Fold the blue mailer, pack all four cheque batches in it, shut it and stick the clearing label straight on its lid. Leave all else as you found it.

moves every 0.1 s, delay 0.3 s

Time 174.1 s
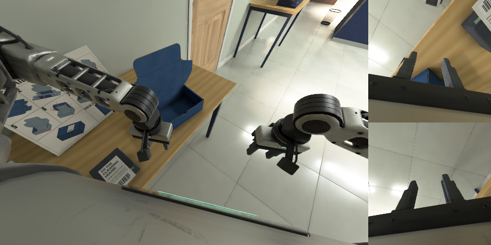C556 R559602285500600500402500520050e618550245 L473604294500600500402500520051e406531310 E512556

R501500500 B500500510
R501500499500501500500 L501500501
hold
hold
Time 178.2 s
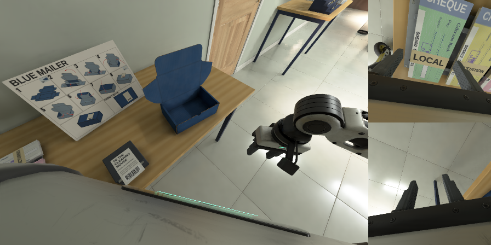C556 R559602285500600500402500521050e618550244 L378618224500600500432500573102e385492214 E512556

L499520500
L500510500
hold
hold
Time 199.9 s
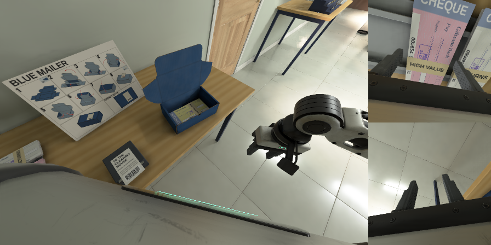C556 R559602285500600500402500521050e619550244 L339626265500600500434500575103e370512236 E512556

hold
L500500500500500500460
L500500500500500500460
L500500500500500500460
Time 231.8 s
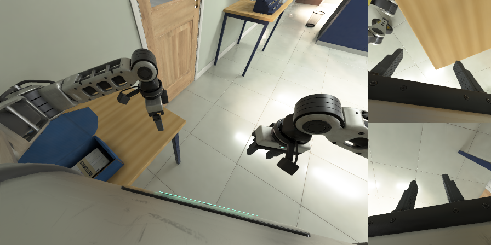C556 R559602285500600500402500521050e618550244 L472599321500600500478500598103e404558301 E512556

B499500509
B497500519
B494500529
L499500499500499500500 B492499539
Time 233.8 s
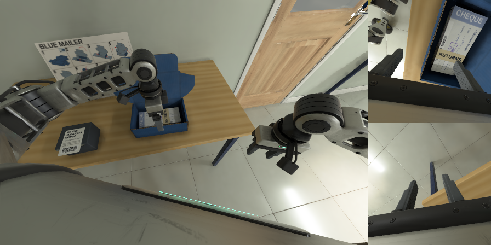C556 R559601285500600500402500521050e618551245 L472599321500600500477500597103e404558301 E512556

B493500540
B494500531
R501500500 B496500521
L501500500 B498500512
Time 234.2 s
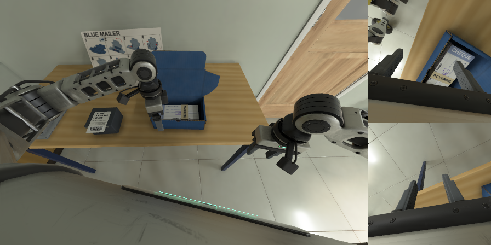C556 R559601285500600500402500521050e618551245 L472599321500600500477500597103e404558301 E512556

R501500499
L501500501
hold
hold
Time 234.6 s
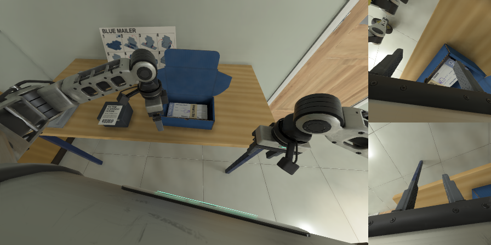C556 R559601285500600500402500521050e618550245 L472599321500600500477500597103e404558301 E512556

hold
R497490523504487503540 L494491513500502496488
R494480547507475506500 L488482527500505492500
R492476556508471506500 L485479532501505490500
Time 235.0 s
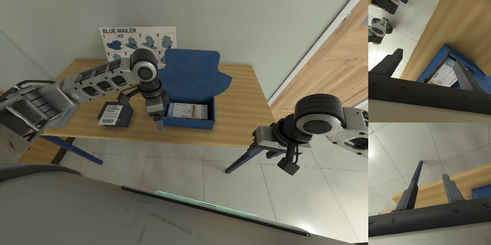C556 R559601285500600500402500521050e619550244 L472599321500600500477500597103e404558301 E512556

R491477555509470506500 L485479531501505490500
R492477554509470507500 L485478531501505490500
R492476553509470507500 L486478531501505490500
R491476553510470506500 L486478531501506490500
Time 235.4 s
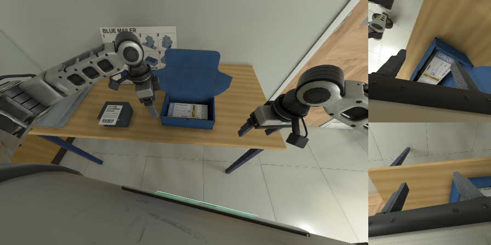C556 R556593304491599508401492485090e616549251 L467592332512599500484502599091e399554300 E512556

R492477553510470506500 L486478531501506490500
R493477552509470507500 L486479531501505491500
R494477551509470507500 L486480531501505491500
R499479547510469506500 L488481532501506490500
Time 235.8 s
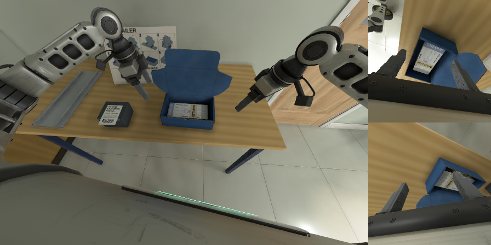C556 R553583327475596514419488442090e611547263 L461582346527596499493503600091e395550299 E512556

R504483542511468506500 L490483534501507490500
R507489537510470506500 L494489534501507491500
R507496533508475505500 L499496532501505492500
R502507528505485503500 L505507528
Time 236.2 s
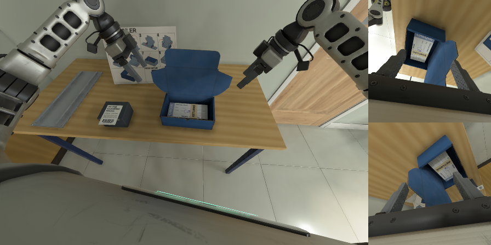C556 R551573349459591511456491411090e600543276 L455573360541591497502503600091e398547302 E512556

R497515523502494501500 L509515522500499498500
R497513514 L507512512
L502505504
hold
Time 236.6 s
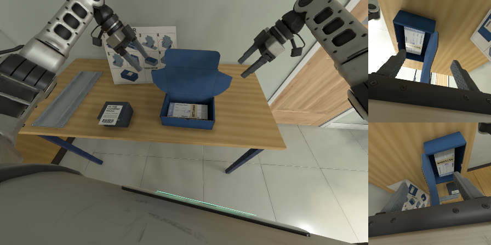C556 R553573362450586505486498401090e586538287 L456573373549587494508502600091e407545309 E512556

hold
hold
hold
R493513501 L507513499
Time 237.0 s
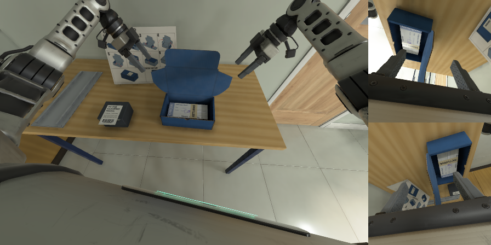C556 R552575365450587506486498401090e581537290 L457575375550586495507502600091e410545310 E512556

R485525502 L514525498
R482530503 L517530498
R484527502 L515527498500499500500
R490517501 L509517499
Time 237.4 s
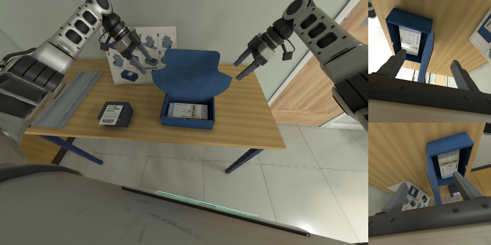C556 R550579365451587506486499401090e580538290 L459579375550587495507502600091e410546310 E512556

L503505500500500500500
R500501500 L500500500
hold
hold
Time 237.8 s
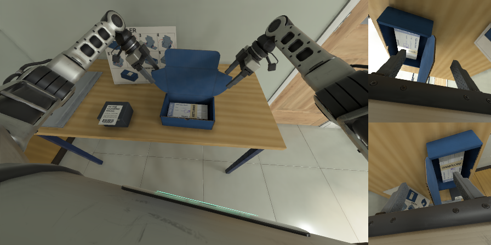C556 R544588366451587505486498401090e576543291 L464589374550587495506502600091e412552309 E512556

hold
R500499500500499500460 L500500500500500500460
R500499500500499500460 L500500500500500500460
R500500500500500500460 L500500500500500500460
R500500500500500500460 L500500500500500500460
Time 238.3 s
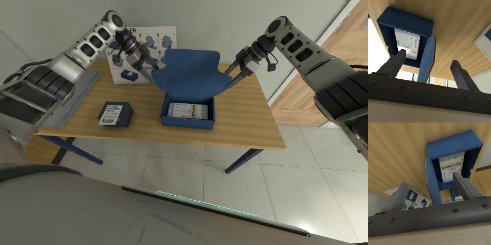C556 R545589366451587506486498401090e577543291 L464589374550587495507502600091e413552309 E512556

R500500500500500500461 L500500500500500500461
hold
hold
hold
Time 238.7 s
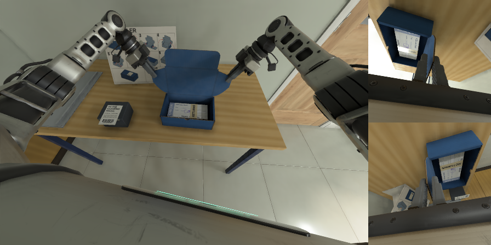C556 R545588366451587505487498401002e576543291 L464589374550587495507502600002e413552309 E512556

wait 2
R499500499501505500500e513503495 L501500498500495500500
R498500495501514500500 L501500494501487500500
R498500491501519500500 L501500490502481500500e474507483
R497500490501521500500 L502500489501479500500e474505481
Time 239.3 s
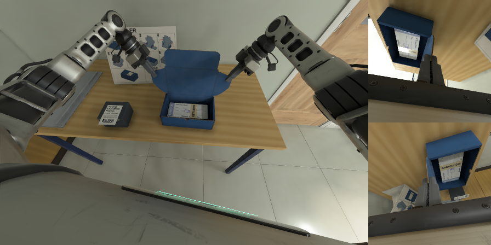C556 R545588366451587505486498401002e576543291 L464589374550587495506502600002e413552309 E512556

R495500488502527500500 L503501488501473500500
R492501486502534500500 L505501485501466500500
R489501486502537501500 L507501484502463499500
R488501487502537501500 L509501485501463499500
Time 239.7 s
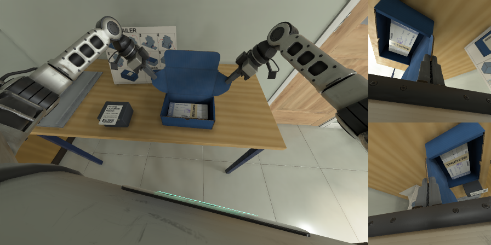C556 R544588362455587522457500410002e589548283 L464588370549587512476500597002e403554303 E512556

R486501489501537501500 L511501487501464499500
R485502491501537502500 L512502488501464498500
R484502493502537502500 L514502491501463498500
R484502495502536502500 L515502493501464498500
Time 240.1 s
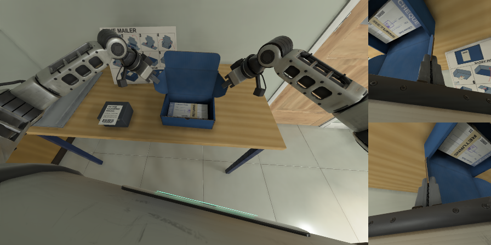C556 R539589356474585546416503446002e598553275 L467589363535585540428497569002e395557295 E512556

R486502498502530502500 L513502495501469497500
R489502498502524502500 L510502496502476497500
R492504495506517502500 L507504494506484498500
R494507492511510500500 L504507491510490498500
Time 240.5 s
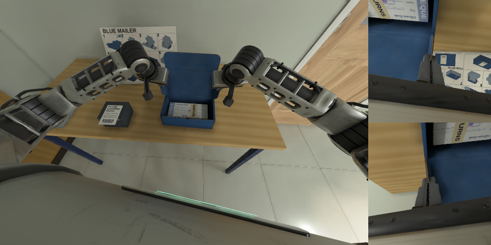C556 R533589353501583556400501499002e590557278 L473589359511583555402499521002e403563298 E512556

R497510489515503499500 L501510488514496498500
R499512487517499498500e512514484 L498512487517501499500
R499514486518497497500e512514482 L497514487518503499500
R499514487517497497500e509515481 L497514487517503499500
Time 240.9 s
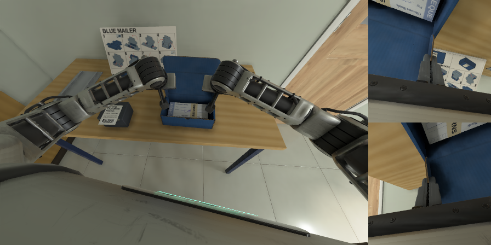C556 R530591350513574566402498521002e584562280 L475591356501575567400502498002e410569298 E512556

R500515488517497497500e507515481 L497515488517503500500
R500515489516498497500e505515483 L498515489516503500500
R500510493510499498500e502510490 L499510493510502500500
R500504497503499499500 L500504497
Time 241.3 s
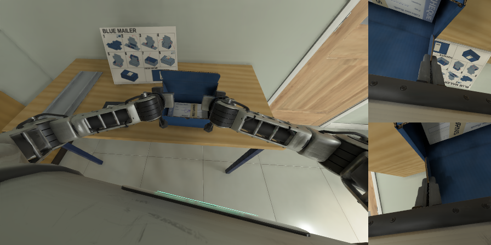C556 R529597345512552584401497517002e589569272 L474597350505552585400504503002e402574288 E512556

hold
L501501500499500500500
hold
R499501500500500500540
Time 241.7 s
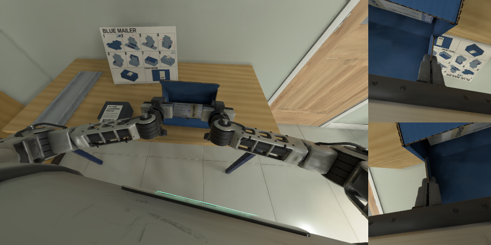C556 R530600342512540591401497514002e590573267 L474600348507540591400503506002e400576282 E512556

R499501500500500500540
R500501500499500500540
R501499501500500500540
R501499501
hold
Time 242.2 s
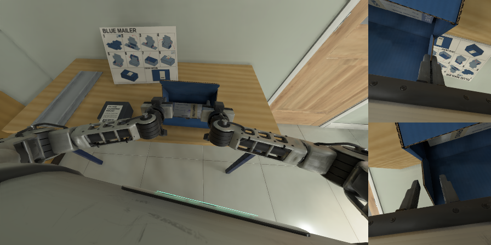C556 R529600342512540591401497514042e590573267 L474600348507540591400503506002e400576282 E512556

R500500498
R500494488499500500500
R501487477498499499500
R511484476496494497500
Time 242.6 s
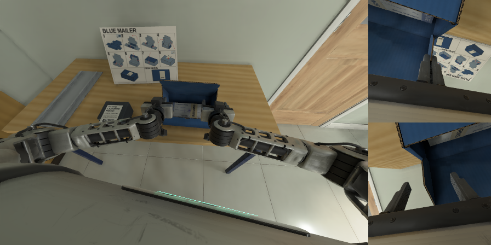C556 R529600342512540591401497514080e590573267 L474600348507540591400503506002e400576282 E512556

R523484482493489494500e537473487
R535484490489484491500e548456482
R542484494486480488500e550446474
R536481500484477487500
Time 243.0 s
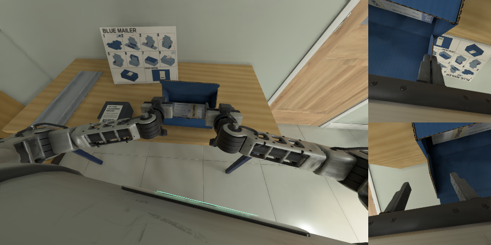C556 R533595333507544589400501508080e595571264 L474600348507540591400503506002e400576283 E512556

R522479506482475486500
R505476513482474485500 L500501500
R493475517481474485500
R487473519480472484500
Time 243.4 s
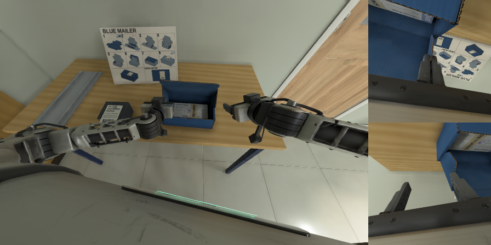C556 R548587332491563577405517475080e614550255 L474600348506540591400503506002e400576283 E512556

R485471521479470483500
R483471520479470483500
R482472519479470484500
R476480517482474486500
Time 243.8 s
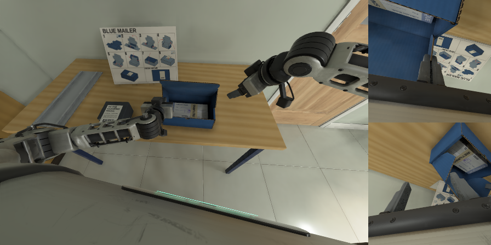C556 R545575340482585550429524433080e612532264 L474600348507540591400503506002e400576282 E512556

R468491516487480489500
R462501514490485491500
R457508513492489493500
R455510513494491494500
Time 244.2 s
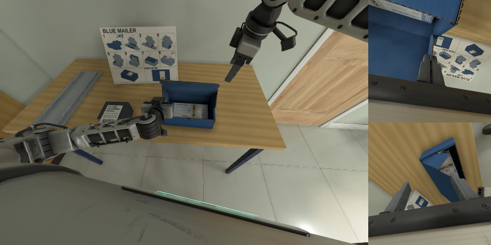C556 R535565348489598516468512406080e593520284 L474600348507540591400503506002e400576282 E512556

R456510513495491495500
R466513508496493496500
R484517499
R497519493e509506499
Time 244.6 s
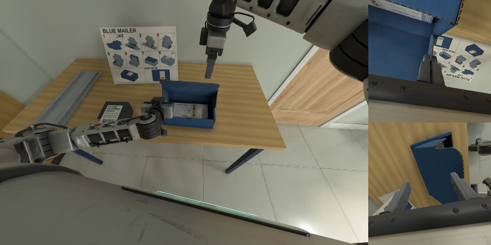C556 R517568354498600503486502401080e566520295 L474600348507540591400503506002e400576282 E512556

R501519489
R499519488
R499522490
R499525492
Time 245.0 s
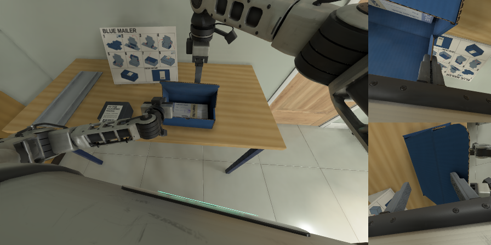C556 R510575353500600500490500400080e554522297 L474600348507540591400503506002e400576282 E512556

R499526493
R500520495
R500512497
hold
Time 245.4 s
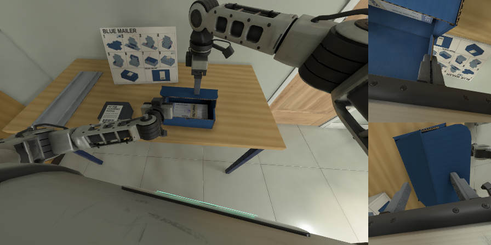C556 R509583348500600499490499400080e559526297 L474601348507539592400503506002e400576282 E512556

R500504499
hold
L500499501499500500511
hold
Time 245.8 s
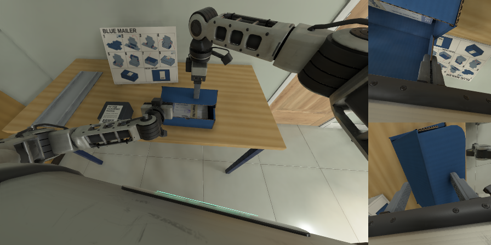C556 R509586347500600500490500401080e560529296 L474601348507540591400503506002e400576282 E512556

hold
hold
L500497493
L499491480
L495491476499503501500
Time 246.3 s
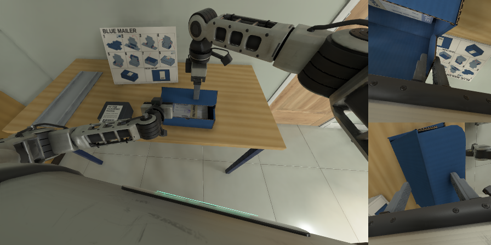C556 R509587347500600499490499400081e560529296 L474601348507540591400503506013e400576282 E512556

L490496482498508501500
L485505494498513502500
L482513505497518502500
L485517512496519502500
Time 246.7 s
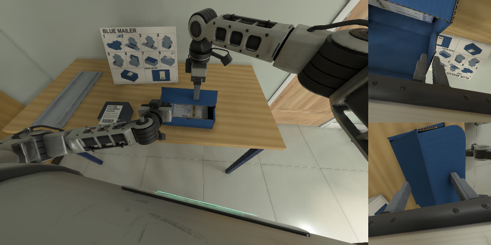C556 R509587347500600499490499400081e560529297 L473598341508541591400503508013e397575280 E512556

L493519516496518502500
L501520518497516502500
L505520518497513502500
L506518514498509501500e505499510
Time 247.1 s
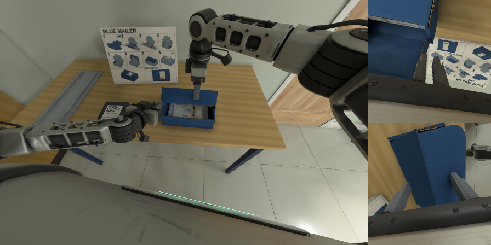C556 R509587347500600499490499400081e560529297 L466602342528545584405501531013e383561276 E512556

L505516508499505500500e505502507
R500506502 L503511503e503504502
R500515501 L501506500499501501500e501503500
R500522501 Le500502500
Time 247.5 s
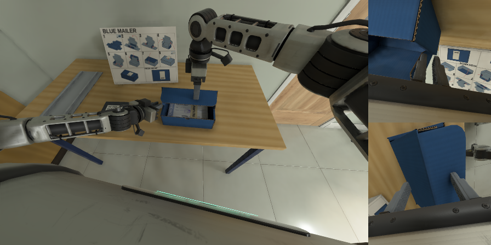C556 R509587347500600499490499400081e560529296 L468610349543549576413500549013e383558279 E512556

R500524503
R501522505
R501522505
R501521505e498507499
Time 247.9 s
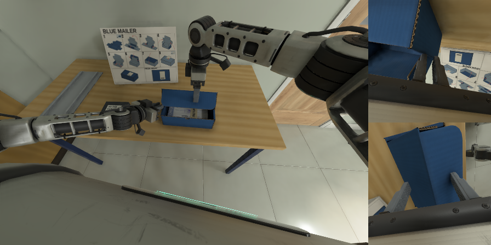C556 R509591346500600499490499400081e560531297 L468612350544550575414500551013e384559279 E512556

R500520503
R500517501
R500515500
R500513499
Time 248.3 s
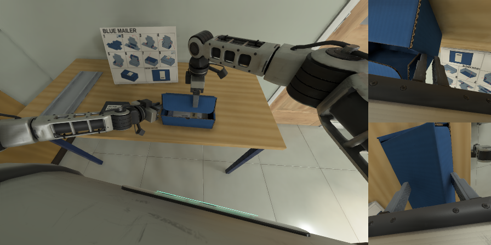C556 R509600347500600499490499400081e559535296 L468612350545550575414500551013e384559279 E512556

R500510498
R500509496
R500512492
R499515490
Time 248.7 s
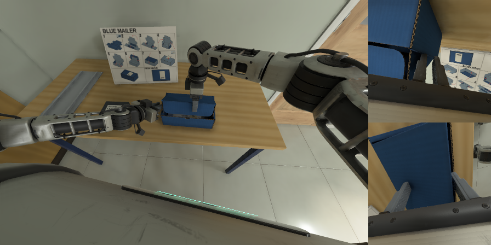C556 R509605346500600499490499400081e559538296 L468612350545550575414500551013e384559279 E512556

R499516488
R499518488
R499519491
R500516494
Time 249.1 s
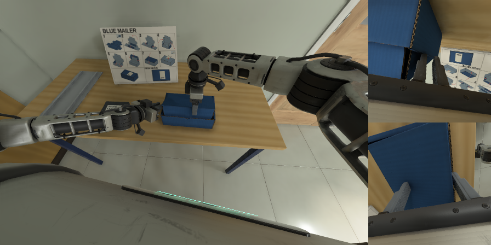C556 R509608344500600503490503401083e561539295 L468612350545550574414500551013e384559279 E512556

R500509496
hold
hold
R500503497498500500460 L499503499500500501517
